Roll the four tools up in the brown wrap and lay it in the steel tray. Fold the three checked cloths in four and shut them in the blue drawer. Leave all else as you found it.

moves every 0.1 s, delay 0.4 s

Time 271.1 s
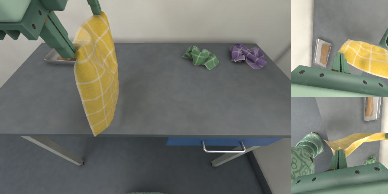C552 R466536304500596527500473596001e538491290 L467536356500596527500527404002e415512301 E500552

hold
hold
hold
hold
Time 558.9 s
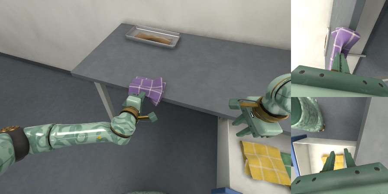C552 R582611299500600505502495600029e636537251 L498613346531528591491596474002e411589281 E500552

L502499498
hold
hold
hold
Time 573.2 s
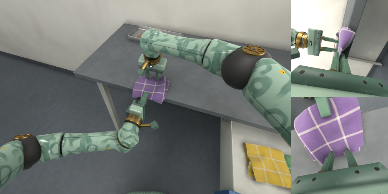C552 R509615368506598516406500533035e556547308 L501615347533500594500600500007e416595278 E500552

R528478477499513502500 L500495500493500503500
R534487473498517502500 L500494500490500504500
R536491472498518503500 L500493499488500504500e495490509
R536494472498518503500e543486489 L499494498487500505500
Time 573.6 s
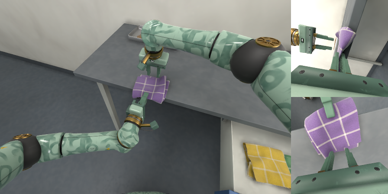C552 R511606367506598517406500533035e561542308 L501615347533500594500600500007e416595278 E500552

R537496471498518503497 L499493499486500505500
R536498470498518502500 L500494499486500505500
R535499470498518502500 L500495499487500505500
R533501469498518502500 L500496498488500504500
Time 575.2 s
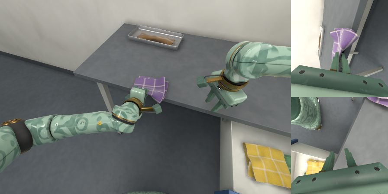C552 R563603318502600507477493597030e624533277 L501610346530544585485590459006e413586286 E500552

hold
R500501499
hold
hold
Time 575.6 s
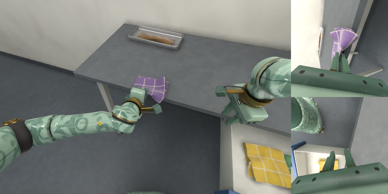C552 R574605306500600506499494600029e632535262 L501610346530544585485590459006e413586286 E500552

hold
L500499499
hold
hold
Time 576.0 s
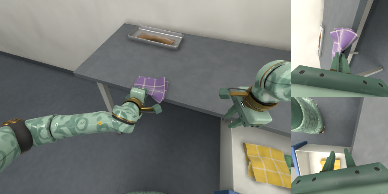C552 R575606305500600505501495600029e633535261 L501610346530544585485590459006e413587286 E500552

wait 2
L498500500 B500499499
R500499499 L496500501500499500500 B499498499
L495499501 B498498498
L494499501 B497497497
L492499502500499500500 B497496496
L491500504 B497495496
L490500504500499500500 B496494495
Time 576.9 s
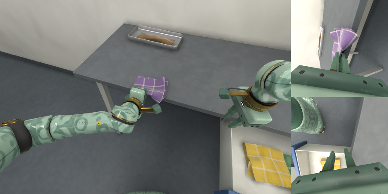C552 R575606305500600505501495600029e633535261 L500610346530544585486590459006e413586285 E500552

L488500504500499500500 B495493494
L486499504500499500500 B495493494
L485499505500498500500 B495492493
L483500506 B494492493
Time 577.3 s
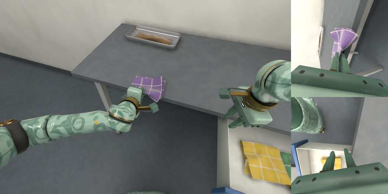C552 R575606305500600505501495600029e633535261 L497610347529544585486590458006e411586285 E500552

L482500505500498500500 B493491492
L481499505500498500500 B493490491
L480500506500498500500e487492498 B493489490
L479500507500498501500 B492489490
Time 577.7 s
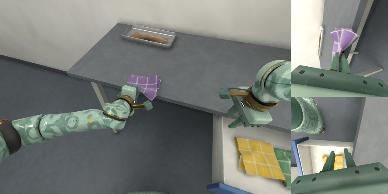C552 R575606305500600505501495600029e633535261 L492610349527544586487590458006e407584284 E500552

L478500507500498500500 B491488490
L477499506500498500500 B491488490
L476499507500498500500 B491487489
L475500507500497500500 B491487488
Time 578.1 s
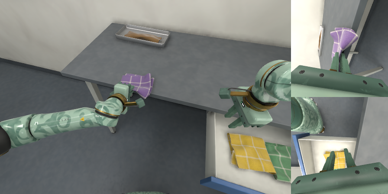C552 R575606305500600505501495600029e633535261 L484610352525544586488590458006e401582282 E500552

L474500507500497500500 B491487488
L473500506500498500500 B490486488
L472499507500498500500 B490486488
L473499506500497500500e486488494 B490486488
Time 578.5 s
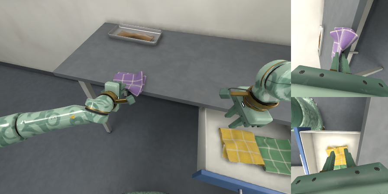C552 R575606305500600505501495600029e633535261 L474610354522544587489590458006e395579280 E500552

L472500507500497500500 B490485487
L471500506500497500500 B489485487
L472500506500497501500 B489485487
L471500505500497501500 B490485487
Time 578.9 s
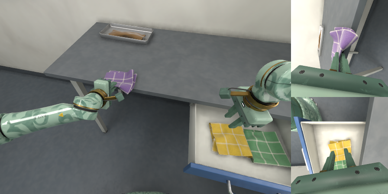C552 R575606305500600505501495600029e633535261 L463610357519544588491590457006e389575277 E500552

L471500505500497500500 B490485487
L472500505 B489486487
L472499504500498500500 B489486487
L471499504500497500500 B490486488
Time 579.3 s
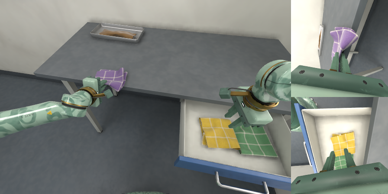C552 R575606305500600505501495600029e633535261 L451610360515544589492590457006e383571273 E500552

L472500504500497500500 B490486488
L473501504500497500500 B490486488
L473500503 B490486488
L473499503500498500500 B491486488
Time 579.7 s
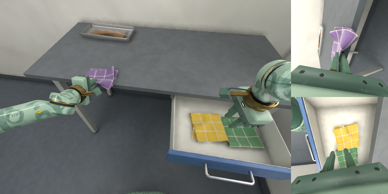C552 R575606305500600505501495600029e633535261 L440610362513544589494590457006e379567269 E500552

L474499503500497500500 B491487488
L475500503 B491488489
L476500502500498500500 B491488490
L477499501500498500500e495491496 B492488490
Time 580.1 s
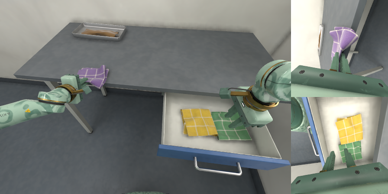C552 R575606305500600505501495600029e633535261 L428610364509544590495590457006e375565265 E500552

L479500502499498500500 B492489490
L480500502499498500500 B493489491
L480500501500498500500 B493490492
L482499501500498500500 B493491492
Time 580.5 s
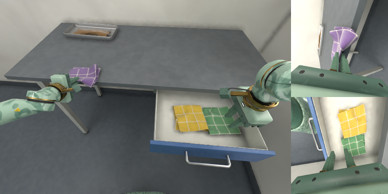C552 R575606305500600505501495600029e633535261 L418610365506543590497590457006e373562262 E500552

L483499501500498500500 B494492492
L485499500 B495492493
L486501500500499500500 B495493494
L488500500 B496494495
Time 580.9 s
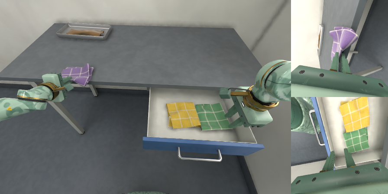C552 R575606305500600505501495600029e633535260 L409610366504544590498590456006e371559260 E500552

L489499500500499500500 B496494495
L491500500500499500500 B497495496
L493499500500499500500 B497496496
L493500500 B498497497
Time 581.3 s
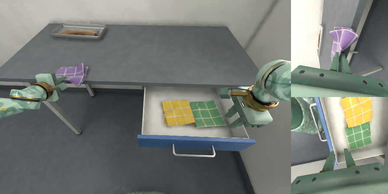C552 R575606305500600505501495600029e633535260 L403610366502544590499590456006e370558259 E500552

L495500500
B499499499
L499500500
hold
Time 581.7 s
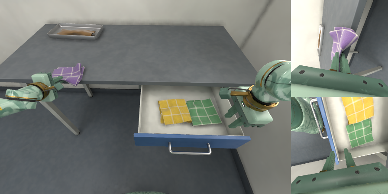C552 R575606305500600505501495600029e633535260 L399610367501544590500590456006e369557258 E500552

hold
hold
hold
hold
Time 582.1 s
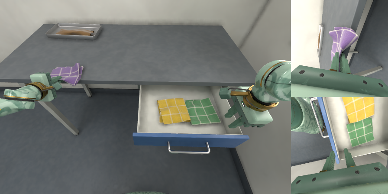C552 R575606305500600505501495600029e633535260 L398610367501544590500590456006e369557257 E500552

L508499500
L516499501
L526499501
L533498500
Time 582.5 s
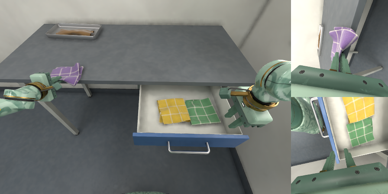C552 R575606305500600505501495600029e633535261 L397610367501544590500590456006e369557257 E500552

L540499499
L544499499
L547500498
L547499498
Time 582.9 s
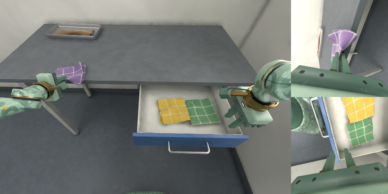C552 R575606305500600505501495600029e633535261 L405610367501544590500590456006e370559259 E500552

L548499499e519515521
L548498500e522515522
L548499499e525517521
L548498498e527518520
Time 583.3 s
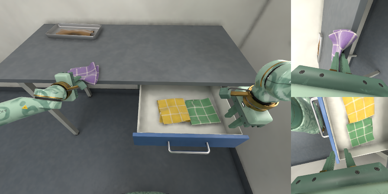C552 R575606305500600505501495600029e633535261 L424610367501544590500590456006e375564265 E500552

L548499498e529517520
L548499499499501500500
L548498499498500500500
L548496498497500500500
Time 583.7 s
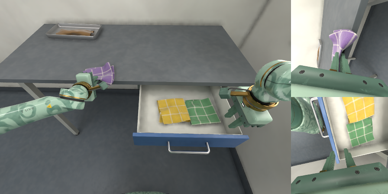C552 R575606305500600505501495600029e633535261 L443610366501544590500590456006e384571274 E500552

L548496497496500500500
L547494498496500500500e539507519
L547492498495500500500
L546490497493500500500
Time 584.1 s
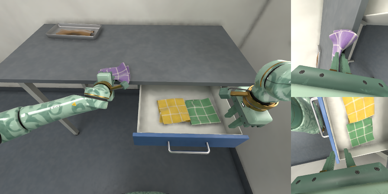C552 R575606305500600505501495600029e633535261 L464609366501546589500589454006e398578282 E500552

L544487496491500500500
L541483495489500500500
L538480494487500500500e541490515
L534478492486500500500
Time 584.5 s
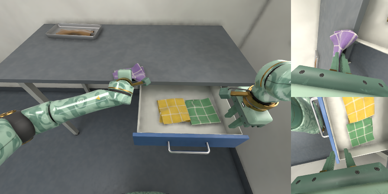C552 R575606305500600505501495600029e633535260 L483607365501552585500585448006e414582290 E500552

L530477491485500501500
L526478489484500501500
L521480486483500500500
L516483484483500500500
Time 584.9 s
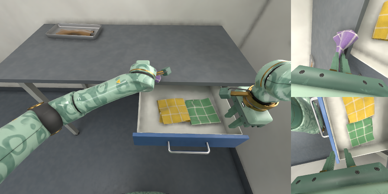C552 R575606305500600505501495600029e633535261 L500600363501566575500575434006e432581296 E500552

L511488480483500500500
L508494477484500500500
L505501474484500500500e507492502
L502508472485500501500e497489506
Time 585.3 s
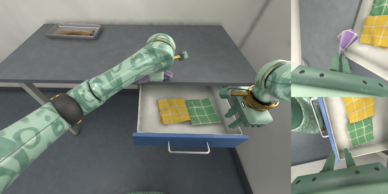C552 R575606305500600505501495600029e633535260 L510592358501582558499558418006e447575299 E500552

L499513469486499501500e487488508
L498518467487499500500e483488509
L498520466488500500500e483491506
L498522465489500500500
